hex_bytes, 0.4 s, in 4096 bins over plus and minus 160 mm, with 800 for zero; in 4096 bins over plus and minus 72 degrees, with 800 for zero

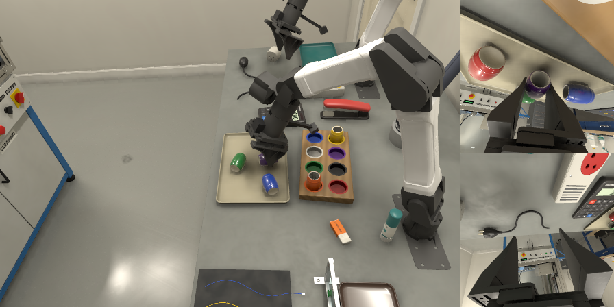R 131 586 1075, -49 85 -20, 28 -6 -96, 75. L 41 676 657, -47 88 -9, 20 1 -98, 37. Camera 707, -7 70 71, 99 10 0

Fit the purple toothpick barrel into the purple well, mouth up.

8008008008008008000007F97FB8517FE7FB80033F
